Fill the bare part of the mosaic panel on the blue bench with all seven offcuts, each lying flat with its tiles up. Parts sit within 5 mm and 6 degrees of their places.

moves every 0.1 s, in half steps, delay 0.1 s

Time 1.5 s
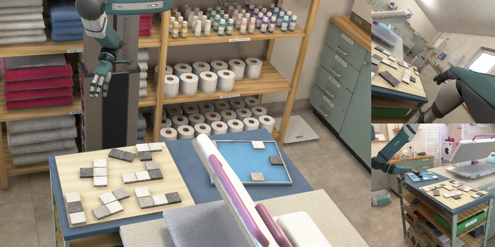C535 R442771670493588454478453414096t515488623i521606624m504606625e435674658

hold
Rm500498500
Ri498500500m500481499
Ri496500500m500456485
Ri495500500m501444462
Rm502457456
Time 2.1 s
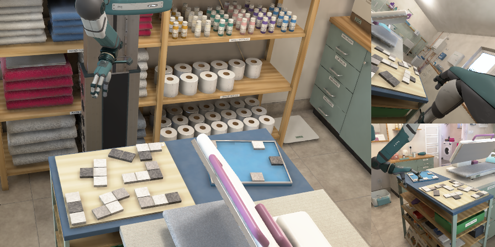C535 R442771670493588454478453414087t515488623i519605624m504574618e435674658

Ri498500500m502480467
Rm501495486
Rm501498493
Rm500500495
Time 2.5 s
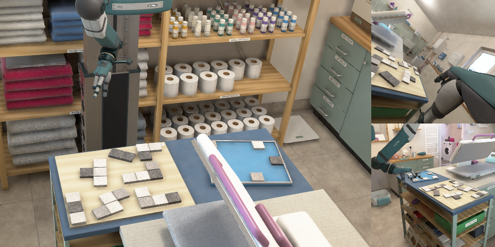C535 R442771670493588454478453414071t515488623i516605624m506544579e435674658

B500500503
B500500510
B500500520
B500500530
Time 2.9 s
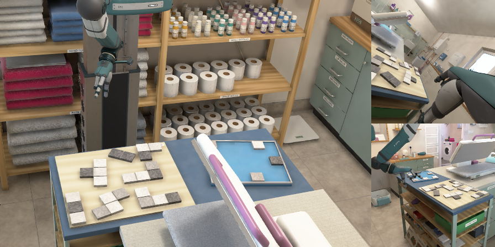C535 R443771670494588454479453414072t515488623i516605624m506544574e437674658

B500500539
B500500548
R502500500 B500500556
B500500562
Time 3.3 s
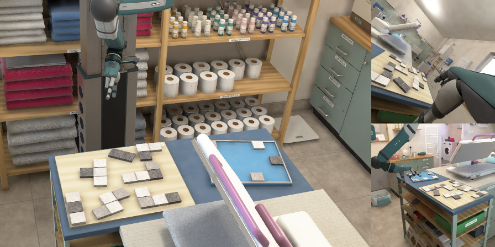C535 R455771670500588453491453412072t515488623i516605624m506544574e448674657

B500500567
B500500573
R500500500500500500500 B500500577
B500500579
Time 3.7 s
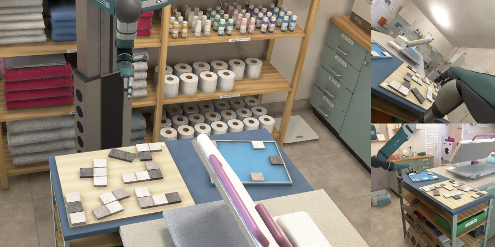C535 R470771673509588454507453412072t515488623i516605624m506544574e468674659

B500500579
B500500579
B500500579
B500500576
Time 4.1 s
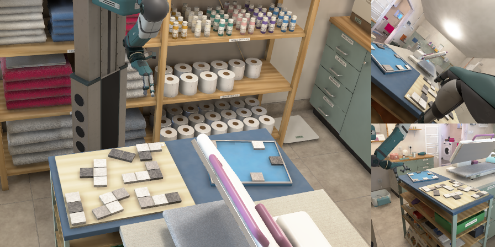C535 R491771682521588458531453417072t515488623i516605624m506544574e490674667

B500500572
B500500567
B500500561
B500500554
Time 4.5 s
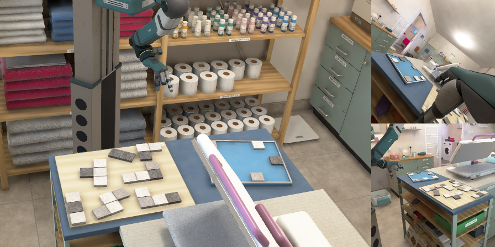C535 R504771691528588463546453424072t515488623i516605624m506544574e508674678

B500500546
B500500537
B500500528
B500500518
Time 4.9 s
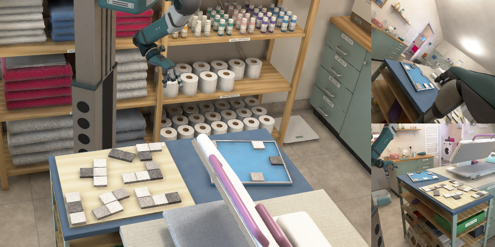C535 R513771700533588467556453432072t515488623i516605624m506544574e518674688

R498500498
B507500496
B520500484
B535499473
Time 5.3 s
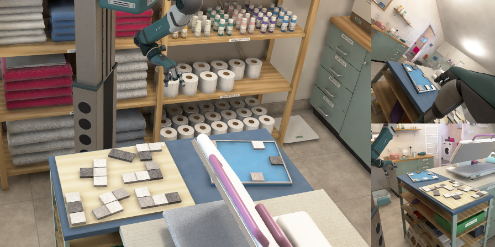C535 R515770701534588468558453433072t515488623i516605624m506544574e521675689

B547498463
B553498459
R500500498500500500500 B553498461
B547498464
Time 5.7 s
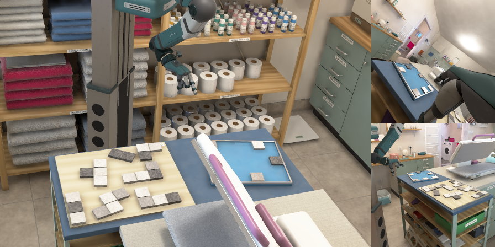C535 R529771688530588464550453427072t515488623i516605624m506544574e532675677

B537499472
B523499484
hold
hold
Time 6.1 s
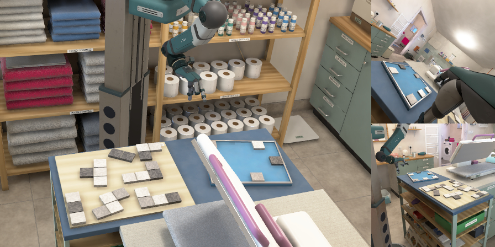C535 R538771678527588462545454424072t515488623i516605624m506544574e541675666

R496498502
hold
hold
hold
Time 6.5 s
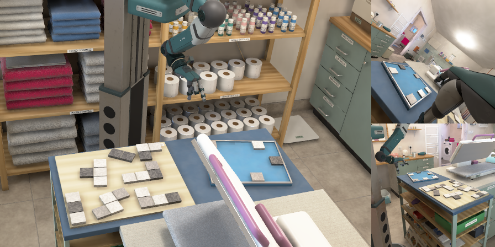C535 R537770679528588462545453424072t515488623i516605624m506544574e541675666

hold
hold
hold
R499500492500502500500t500503501i499497501
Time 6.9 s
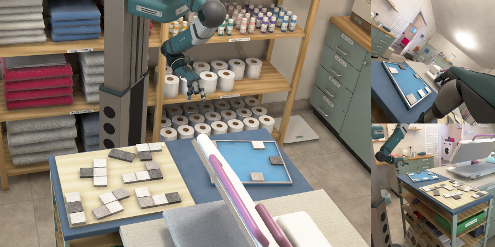C535 R537770679528588462545453424072t515488623i516605624m506544574e541675666

R497496480502506502500t500512501i499489501
R489490455504512504500t500511501i500489501
R479484427506520506500t500513500i500487500
R466476410510526505500t500511500i500488500
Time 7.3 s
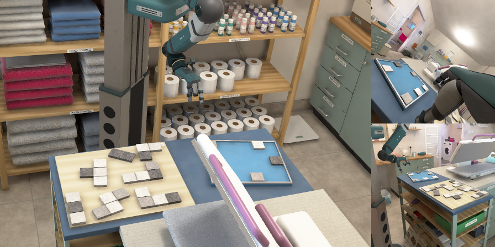C535 R536769672524590462540456420055t515498624i515594625m506544574e538669663

R454468407510528505500i500494500
R442462410510528505500t500507500i500493500m500500499
R432458414512528505500t500505500m500500501
R423454423512528505500t500506500i500493500m500500499
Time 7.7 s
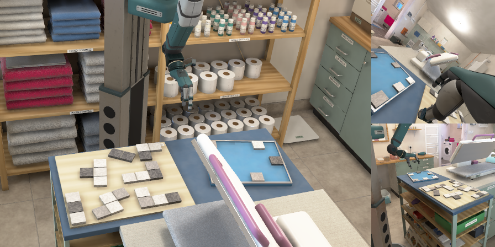C535 R525762652513593466524464410040t515509624i515584625m506544574e522648656

R415450431512528505500t500502500i500499500m500500501
R408446442512528503500t500506500i500493500m500500499
R401444450512530503500t500499500i500502500m500500501
R391452455516530503500
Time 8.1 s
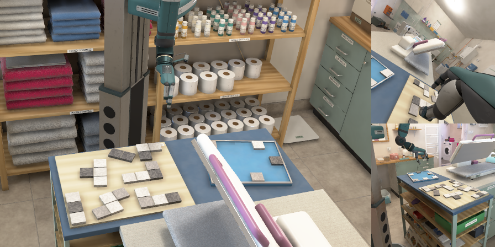C535 R506752638504596473504473404032t515514624i515579625m506544574e503625659

R381466456520532501500
R375490452528532500500
R375510452532528498500
R410514466524518498500
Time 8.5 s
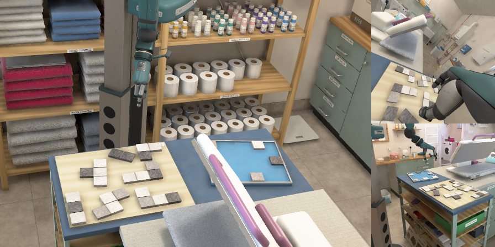C535 R485746630500599487485487402036t515512624i515582625m506544575e486610669

R449512481514510499500
R478508493
hold
hold
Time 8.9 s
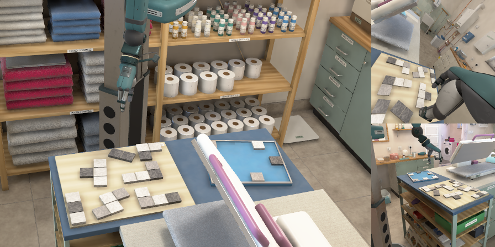C535 R472749625501600500475500403036t515511624i515582625m506544575e479610670

R498500500500500500500
hold
hold
R500506500
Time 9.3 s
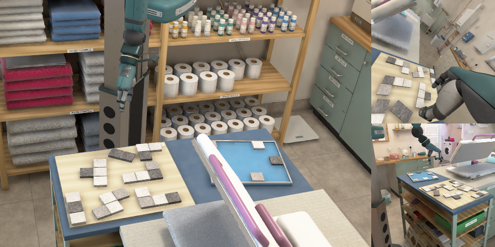C535 R471749625501600500475500403036t515511624i515582625m506544575e479610670

R500516500e500516500
R500528500e500528502
R502538502e500538502
R502544500e500544498
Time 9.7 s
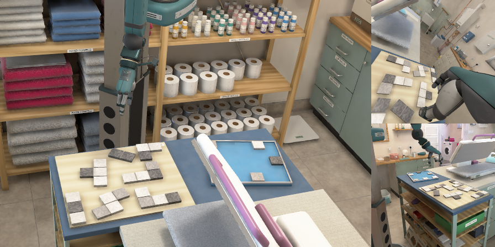C535 R471753625501600500475500403036t515511624i515582625m506544575e479613670

R500554500e497552492
R500548500e498548494
R500538500e500538500
R500536500e500536502
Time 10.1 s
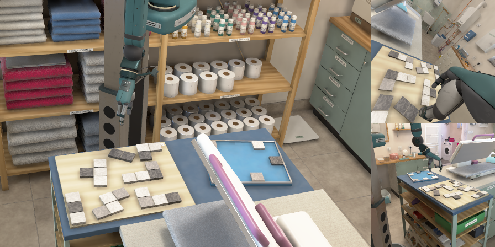C535 R472764625501600500475500403036t515511624i515582625m506544575e478624669

R500540500e500540500
R500538500e500538502
R500538500e500538502
R500542500e500542500
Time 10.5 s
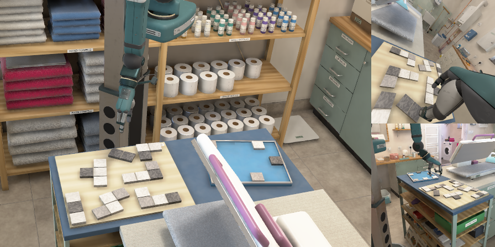C535 R471773625501600500475500403036t515511624i515582625m506544575e478632669

R500544500e500544500
R500542500e500542502
R500542500e500542500
R500542500e500542500
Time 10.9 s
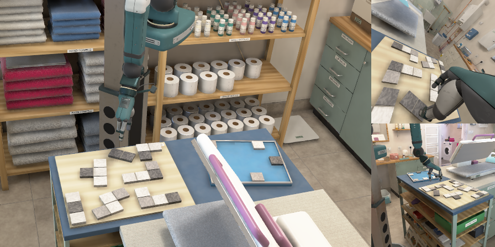C535 R472781625501600500475500403036t515511624i515582625m506544575e478642669

R500542500e500542500
R500542500e500542500
R500540500e500540500
R500540500e500540500
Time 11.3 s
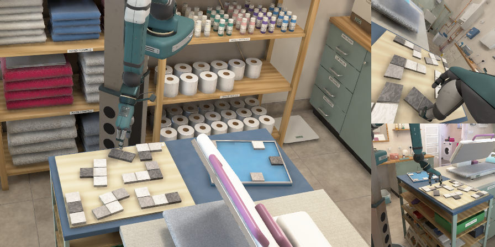C535 R472792625501600500475500403036t515511624i515582625m506544575e478651669

R500534500e500534504
R500526500e503526508
R500514502e502514506
hold
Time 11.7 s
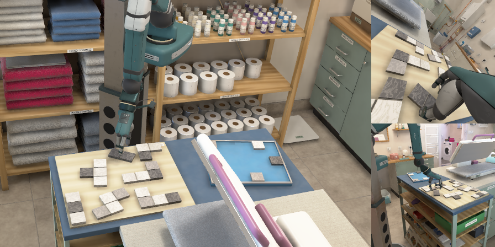C535 R471798625500600500475500403036t515511624i515582625m506544575e479658670

R500500500
hold
hold
R500504498
R500508496
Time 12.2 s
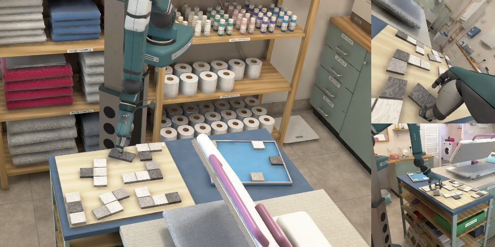C535 R472798625501600500475500403036t515511624i515582625m506544575e479659670

R502518496
R502526498
R500528498
R500526500
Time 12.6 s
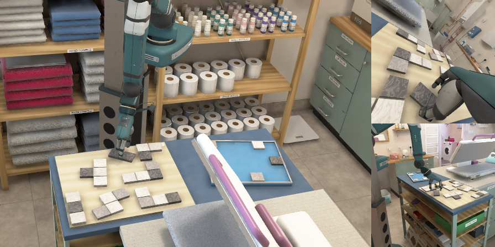C535 R472802624501600500475500403036t515511624i515582625m506544575e478662668

R500518500
R500512500t500506500i500494500
Rt500512500i500488500
Ri500488500
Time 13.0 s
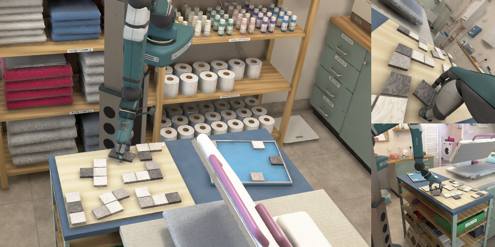C535 R472805624501600500475500403036t515511624i515582625m506544575e478666665

Rt500511500i500488500
Rt500504500i500499500
Rt500506499i501492499m500500498
Rt501514497i502485497m500500497
Rt502519496i503479495
Rt501518496m500500497
